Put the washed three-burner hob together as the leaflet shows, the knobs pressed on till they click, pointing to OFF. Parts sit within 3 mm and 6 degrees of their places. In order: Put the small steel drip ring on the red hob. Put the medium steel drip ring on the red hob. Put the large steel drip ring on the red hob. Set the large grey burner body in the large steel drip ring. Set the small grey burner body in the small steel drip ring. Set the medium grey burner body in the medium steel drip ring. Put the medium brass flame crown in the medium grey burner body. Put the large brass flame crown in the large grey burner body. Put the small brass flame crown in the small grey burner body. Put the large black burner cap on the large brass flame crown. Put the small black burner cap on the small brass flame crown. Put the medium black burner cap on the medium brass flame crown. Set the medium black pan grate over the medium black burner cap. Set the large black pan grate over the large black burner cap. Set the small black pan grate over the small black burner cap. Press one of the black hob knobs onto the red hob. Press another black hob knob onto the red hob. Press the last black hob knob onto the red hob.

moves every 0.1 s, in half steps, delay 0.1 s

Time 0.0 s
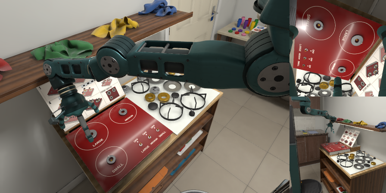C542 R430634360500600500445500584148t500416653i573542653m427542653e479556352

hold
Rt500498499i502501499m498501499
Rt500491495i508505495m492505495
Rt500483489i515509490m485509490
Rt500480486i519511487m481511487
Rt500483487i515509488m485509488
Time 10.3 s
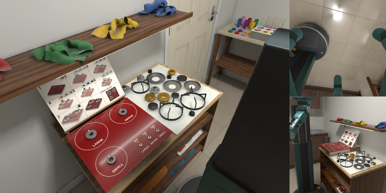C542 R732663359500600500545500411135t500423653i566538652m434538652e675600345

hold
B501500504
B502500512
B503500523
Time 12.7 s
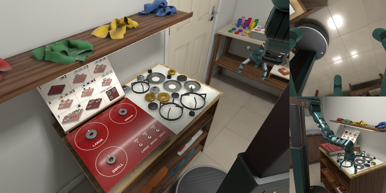C542 R654664481500600500599500487135t500423653i566538652m434538652e633600425

R503500497 B504500530
B503500521
B501500511
R503498499 B501500508
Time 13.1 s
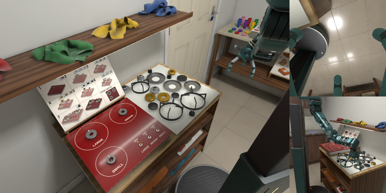C542 R645664486500600500600500494135t500423653i566538652m434538652e628600428

B502500515
B504500530
R495500502 B506501546
B508501558
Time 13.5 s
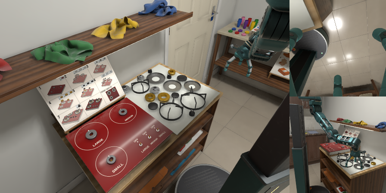C542 R638663489500600500600500499135t500423653i566538652m434538652e622600432

B509501567
B510501573
R498500499 B510501576
B510501574
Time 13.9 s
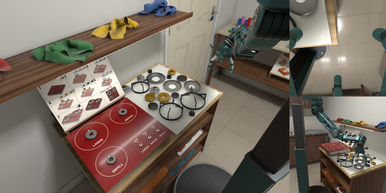C542 R608664498500600500598500519135t500423653i566538652m434538652e604600438

B509501568
B508501560
B507501549
R503500500 B505501536
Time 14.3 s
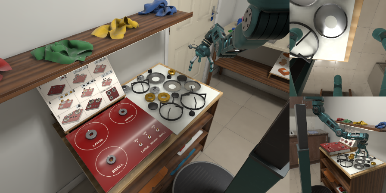C542 R576664500500600500592500539135t500423653i566538652m434538652e587600441

B503500521
R506498500
hold
R504500499
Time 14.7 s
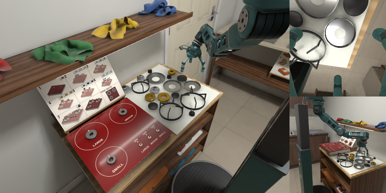C542 R571664500500600500591500542135t500423653i566538652m434538652e584600441

hold
hold
hold
R500502500
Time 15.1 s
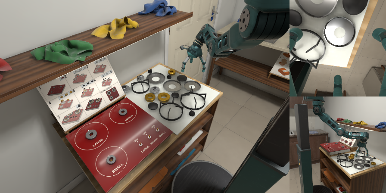C542 R571664500500600500591500542135t500423653i566538652m434538652e584600441

R500512500e500512500
R500526500e500530500
R500542500e500544500
R500554500e500546500
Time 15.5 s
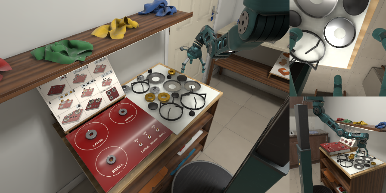C542 R571669499500600500591500542135t500423653i566538652m434538652e584605441

R500556500e501544502
R500552500e500542500
R500544500e500542500
R500540500e500542500
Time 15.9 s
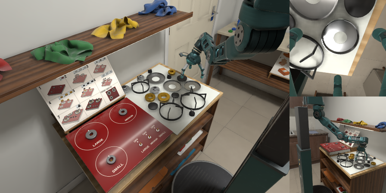C542 R571679499500600500591500542135t500423653i566538652m434538652e584614441

R500540500e500542500
R500540500e500542500
R500540500e500542500
R500536500e500544500
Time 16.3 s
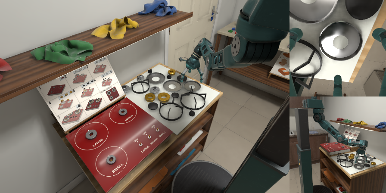C542 R571687500500600500591500542135t500423653i566538652m434538652e584623441

R500526500e499544498
R500512500
hold
hold
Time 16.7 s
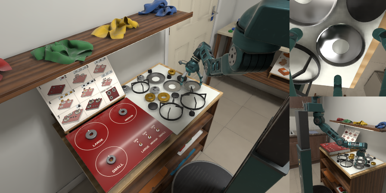C542 R571692500500600500591500542135t500423653i566538652m434538652e584628441

hold
hold
R507496499500502500500
R516492497
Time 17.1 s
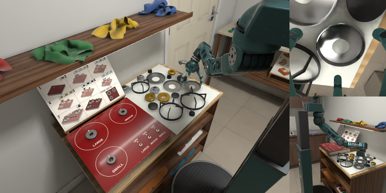C542 R572691500500600500591500541135t500423653i566538652m434538652e584628441

R523498494500504500500
R523506494500504500500
R515506496
hold
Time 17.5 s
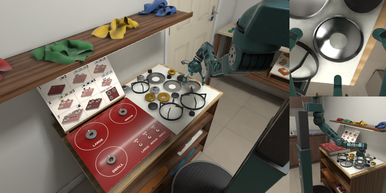C542 R576691499500600500592500540135t500423653i566538652m434538652e586630440

hold
R500520500499500498500
R502538499
R500546500
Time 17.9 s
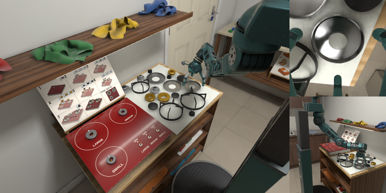C542 R576696498501600499592500540135t500423653i566538652m434538652e586629440

R501540502
R500530500
R500520500
R498510501
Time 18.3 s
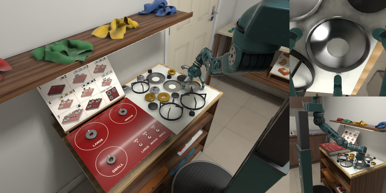C542 R576702498500600500592500539135t500423653i566538652m434538652e586627442

R500504500
R500502500
hold
hold
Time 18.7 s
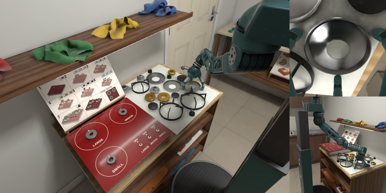C542 R576703499500600500592500540135t500423653i566538652m434538652e586626443

Rt500505500i497498500m503498500
Rt500511500i492495500m508495500
Rt500513500i489494500m511494500
Ri489494500m511494500
Rt500495500i498499500m501499500
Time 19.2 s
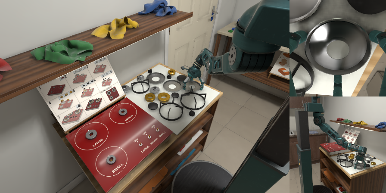C542 R576703499500600500592500540118t500433652i559534652m442534652e586626443

Rt500499501i493496501m506496501
Rt500505502i487492502m512493502
Rt500510501i483490501m516491501
R500498500i484491501
R498488501t500509501m515491501
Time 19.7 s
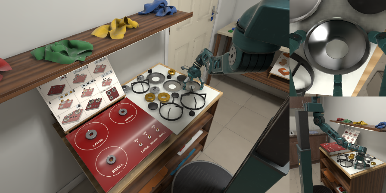C542 R576702499500600500592500540117t500431653i557533652m443533653e586626443

R495474504
R481458505503500500500
R464446507504500502500
R439444501505498503500
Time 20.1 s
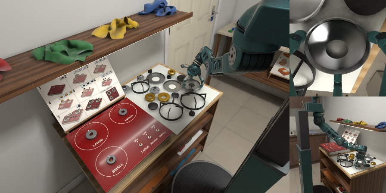C542 R572695500500600501592500540117t500431653i557533652m444533653e584629440

R420446494507496502500
R405452483507494502500
R403456477507494505500
R402460470505494506500
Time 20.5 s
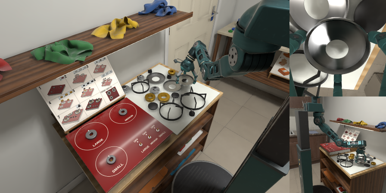C542 R554684497498600506590499543117t500431653i557533652m444533653e576634436

R404464463505492506500
R406468456505492506500
R408470449505492506500
R412470443504490507500
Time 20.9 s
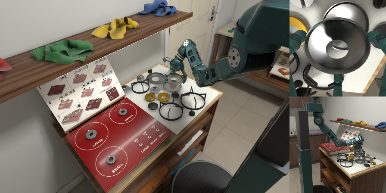C542 R537678490494599510588501547117t500431653i557533652m444533653e568639429

R415472438503490510500
R419474434502490509500
R421474430502490509500
R424476428501488507500
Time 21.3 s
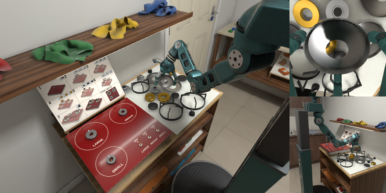C542 R519672477488599512585504553117t500431653i557533652m444533653e562643422

R426478424499486508500
R428478422498486507500
R431480420498486507500
R432482418498484504500
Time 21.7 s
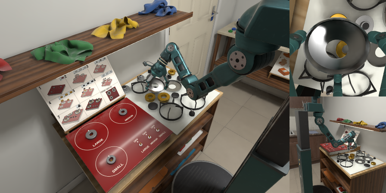C542 R502667459481598510578509562117t500431653i557533652m444533653e556646415

R433484416498482504500
R434488414495482504500
R436490413495482504500
R436492413496480501500
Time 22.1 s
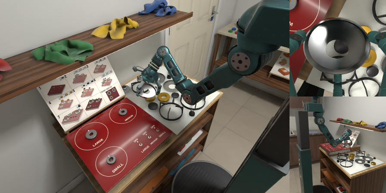C542 R488665441478597505570512571117t500431653i557533652m444533653e550646409

R437494412497478500500
R437496412497478500500
R437500412496478498500
R437502412496478495500
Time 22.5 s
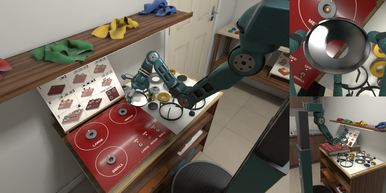C542 R477664425479598501559512580117t500431653i557533652m444533653e542645403

R437504412496478495500
R440508409498478494500
R442510408501476494500
R446512407502476493500
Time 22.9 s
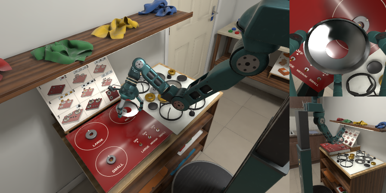C542 R464665406483599496547511588117t500431653i557533652m444533653e533642397

R449512404501476492500
R455514402501476492500
R460514398502476493500
R467516398504476492500
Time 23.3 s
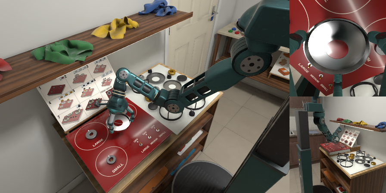C542 R454668386490599495531507595117t500431653i557533652m444533653e523637388

R474518397505476493500
R480520394505476493500
R487524397505476493500
R491526408503478495500
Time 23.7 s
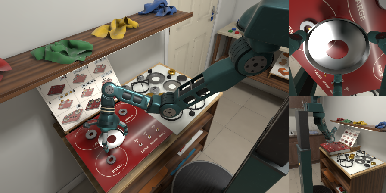C542 R449673362498600498512502599117t500431653i557533652m444533653e517631378

R497532424502482496500
R500534453502490499500
R502534477502496499500
R502522493
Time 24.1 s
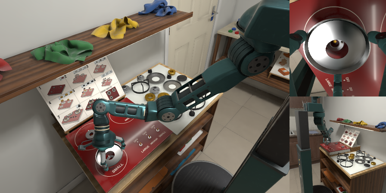C542 R449680351500600500504500600117t500431653i557533652m444533653e515629372

R500508500
hold
hold
hold
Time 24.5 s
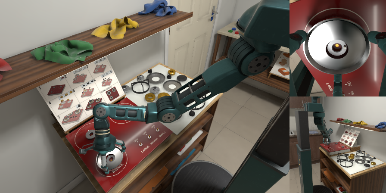C542 R449682350500600500504500600117t500431653i557533652m444533653e515630371

R503504500
R504508502
R503510503
R501510502
R500512500
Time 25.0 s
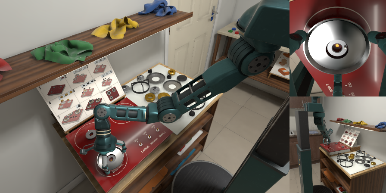C542 R449683351500600500504500600117t500431653i557533652m444533653e516630372

R500512500
R500512500
R500512500
R500510500
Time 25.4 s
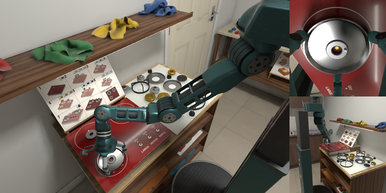C542 R449686351500600500504500600117t500431653i557533652m444533653e516630372

R500504500
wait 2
Rt500505501i492495501m507496501
R500500500t500499500i500500501m500500501
Ri501500500m499500500
Rt500498500i501501500m499501500
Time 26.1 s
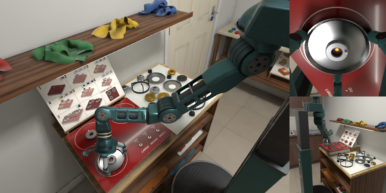C542 R449687351500600500504500600120t500430653i559534653m442533653e516630372

Rt500498500i501501500m499501500
Rt500497500i502501500m498501500
Rt500495500i506504500m494504500
hold
Rt500498500
hold
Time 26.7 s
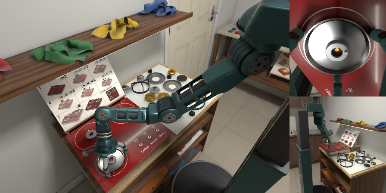C542 R449687351500600500504500600134t500424653i565538653m436537653e516630372

hold
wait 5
R503486500t500495500i505503500m494504500
R504472505t500493500i507504500m492504500
R502462524498504501500t500494499
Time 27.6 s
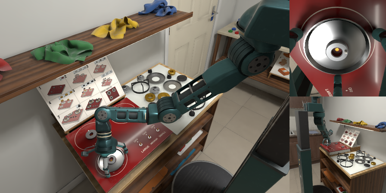C542 R450684351500600500504500600144t500420653i570540653m430540653e516631372

R504462549500510500500
R506470576500516500500
R510480596500520500500
R517488605499522498500
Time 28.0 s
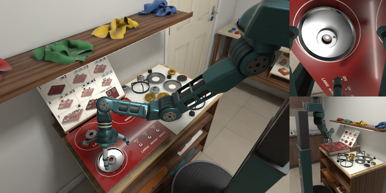C542 R451678365499600500514500599148t500417652i572542653m428542653e518633379

R521492607499522498500
R527494605500522500500
R532498604500524500500
R536500600502524499500
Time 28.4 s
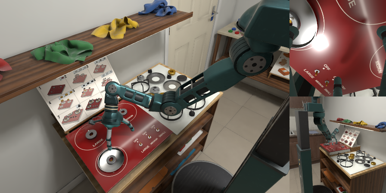C542 R456677387499600499530501595148t500417652i572542653m428542653e523637389

R541502599502524499500
R543500599502524499500
R548500598500524500500
R549500597500524500500
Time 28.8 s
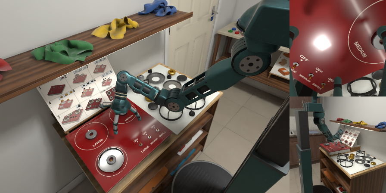C542 R465677407499600499546501589148t500417652i572542653m428542653e530640398

R551502596502524499500
R551500596502524499500
R552502594502526499500
R554502593500526500500
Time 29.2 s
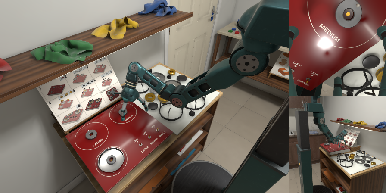C542 R474677425499600499559501581148t500417652i572542653m428542653e537641405

R555502592500526500500
R557500593502526499500
R557502593502526499500
R557500593502526499500
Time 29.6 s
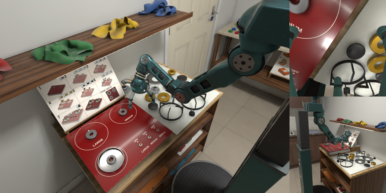C542 R486677444500600499573501568148t500417652i572542653m428542653e544641413

R558502589500524500500
R561500589501524502500
R561502589501524502500
R563502588502524499500
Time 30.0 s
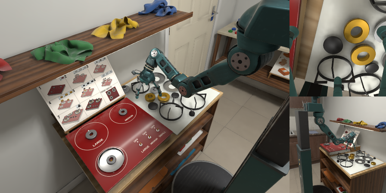C542 R498678463499600499584501554148t500417652i572542653m428542653e550639422

R566502586502524499500
R569502583502524499500
R574504579500524500500
R577508577500524500500
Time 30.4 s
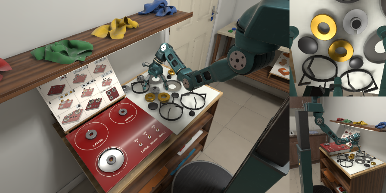C542 R514678482499600499593501537148t500417652i572542653m428542653e556635430

R581512573502522499500
R582518567502522499500
R582526562502522499500
R572536549502518499500
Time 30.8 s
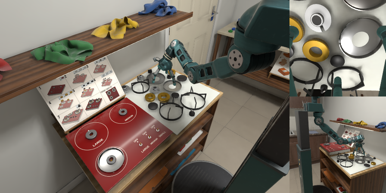C542 R528681495499600499597501523148t500417652i572542653m428542653e564631437

R559540537502514499500
R538542521502508499500
R520538509502504499500
R507524502
